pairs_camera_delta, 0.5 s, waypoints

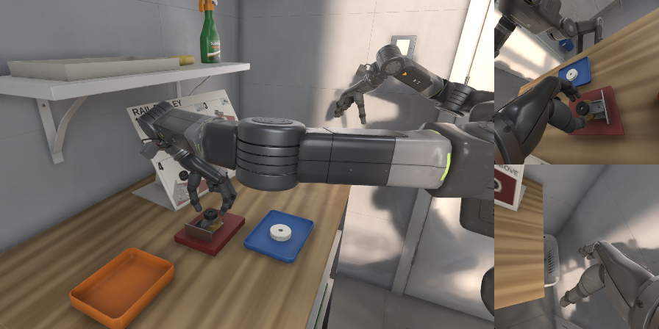R 364 -168 1006, 0 92 39, -52 -33 79, 96, tips 15 -12 123, 21 106 124, 4 106 125, -13 107 122, -28 104 102. L -84 100 657, 0 92 40, -99 -6 13, 42, tips 16 -18 124, 24 -75 125, 6 -75 125, -10 -40 66, -21 -40 59. Base. Camera 419, 0 -92 -39

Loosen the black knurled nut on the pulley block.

R: position x=+0 y=+0 z=+0 | L: position x=+0 y=+5 z=+1 rotation rx=-0.4 ry=+20.5 rz=+8.6 grip=+1 thumb thumb_x=+0 thumb_y=+0 thumb_z=+0 little little_x=-1 little_y=+0 little_z=-1 | base forward=+0 left=+0 turn_left=+0.0
